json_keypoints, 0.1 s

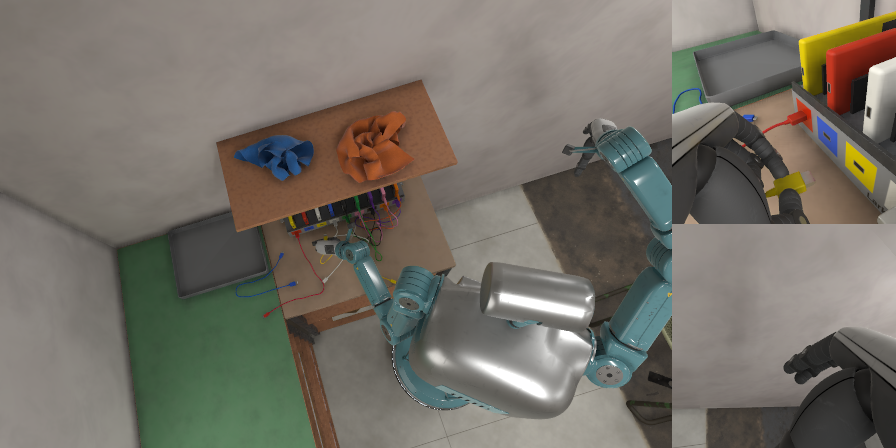R 473 -23 654, 0 0 -100, 100 0 0, 96, tips 15 -12 123, 21 106 124, 4 106 125. L 184 612 48, 43 29 -85, 54 -84 -1, 4, tips 18 -33 107, 19 -59 108, 7 -45 63. Base. Camera -202 248 1653, 27 21 -94, 39 -92 -9
{"right": {"points": [473.0, -23.2, 773.6, 414.7, -23.4, 653.8, 530.7, -23.3, 653.5], "thumb": [15.0, -12.0, 123.1], "index": [21.2, 105.6, 124.3], "middle": [4.0, 106.3, 125.3]}, "left": {"points": [132.0, 576.3, 150.1, 190.4, 601.6, 47.7, 177.6, 621.5, 48.0], "thumb": [17.7, -33.2, 106.5], "index": [18.7, -59.0, 107.9], "middle": [6.7, -44.6, 62.5]}, "base": [0.0, 0.0, 0.000]}

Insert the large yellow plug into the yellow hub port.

{"right": {"points": [472.8, -22.6, 773.8, 414.4, -22.9, 654.0, 530.4, -22.8, 653.7]}, "left": {"points": [157.6, 588.0, 132.1, 212.2, 620.3, 29.8, 199.8, 636.0, 30.0], "thumb": [18.7, -40.2, 103.5], "index": [19.7, -52.0, 103.9], "middle": [6.7, -44.6, 62.4]}, "base": [0.2, 0.2, 0.000]}
